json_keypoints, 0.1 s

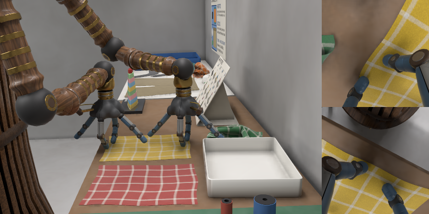R 302 139 25, 0 0 -100, 25 97 0, 42, tips 0 -31 179, 144 0 159, 0 31 179, -146 0 157. L 600 149 23, 0 0 -100, -26 -97 0, 42, tips 0 31 179, 145 0 159, 0 -30 179, -144 0 160. Base. Camera 589 -1220 522, -6 97 -26, 100 5 -4
{"right": {"points": [302.1, 139.4, 144.6, 294.6, 109.1, 24.7, 310.0, 169.2, 24.6], "thumb": [0.0, -31.0, 178.9], "index": [144.2, 0.1, 159.3], "middle": [0.2, 30.7, 179.0], "ring": [-145.8, 0.2, 157.5]}, "left": {"points": [599.5, 148.1, 143.4, 591.9, 118.8, 23.3, 607.6, 178.3, 23.6], "thumb": [0.0, 30.9, 178.6], "index": [144.5, 0.1, 159.0], "middle": [0.0, -30.3, 178.6], "ring": [-143.6, -0.1, 159.7]}, "base": [0.0, 0.0, 0.000]}

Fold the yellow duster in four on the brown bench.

{"right": {"points": [302.2, 139.4, 143.0, 294.7, 109.3, 23.1, 310.0, 168.9, 23.0], "thumb": [0.0, -30.6, 178.0], "index": [146.7, 0.1, 156.8], "middle": [0.2, 30.7, 179.3], "ring": [-145.7, -0.3, 157.7]}, "left": {"points": [599.6, 147.8, 142.5, 591.9, 118.4, 22.4, 607.7, 178.2, 22.7], "index": [146.5, 0.0, 157.6], "middle": [0.0, -30.5, 178.6], "ring": [-146.3, 0.0, 157.2]}, "base": [0.0, -0.1, 0.000]}
